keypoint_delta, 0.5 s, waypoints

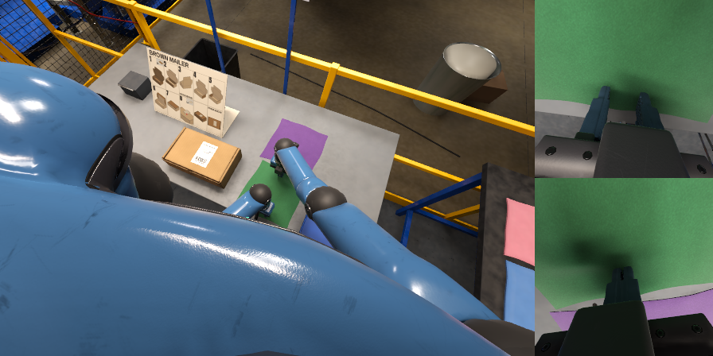R 64 883 406, 0 100 0, -89 0 45, 2. L -24 879 224, 0 100 0, 89 1 -45, 36. Base. Camera 896, 0 92 40, 100 0 0

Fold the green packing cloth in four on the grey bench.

R501504499496501500504501496 L498508502494499503508500496 B500500500
